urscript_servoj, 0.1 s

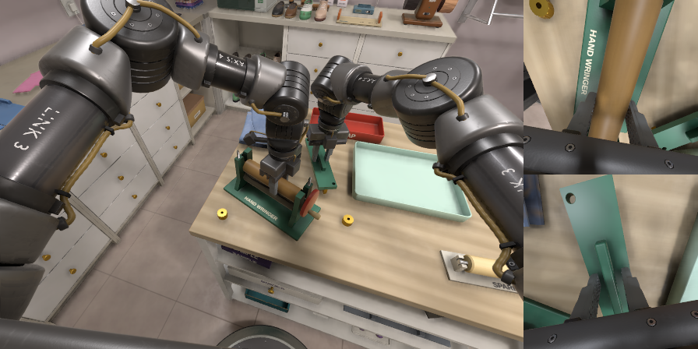R joints 96 -3 -129 43 -64 32 -48, 673 -131 57, 0 0 -100, 16 -99 0, 31. L joints 107 -4 -118 87 -61 18 59, 515 0 97, 0 0 -100, 84 -55 0, 40. Torso joints 737. Base. Camera 127 8 589, 65 7 -76, 10 -99 0
servoj([1.6688, -0.0463, -2.2602, 0.7547, -1.1242, 0.5564, -0.8317]) # right
rq_move(184) # right
servoj([1.8623, -0.0718, -2.0659, 1.5259, -1.0676, 0.3152, 1.0274]) # left
rq_move(162) # left
set_torso([0.737])
set_base([0.000, 0.000, 0.0000])

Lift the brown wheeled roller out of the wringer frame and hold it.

servoj([1.6712, -0.0418, -2.2541, 0.7654, -1.1252, 0.5487, -0.8280]) # right
servoj([1.9027, -0.0618, -2.0397, 1.5421, -1.0897, 0.3449, 1.0323]) # left
rq_move(184) # left
